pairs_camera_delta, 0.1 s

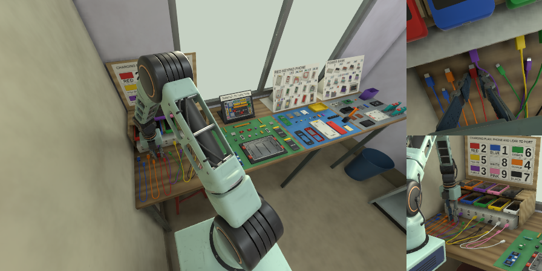R -257 108 833, -2 62 78, 95 -23 21, 22. Base. Camera 708, 0 -68 -74

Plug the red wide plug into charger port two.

position x=+0 y=+0 z=+0 grip=-14
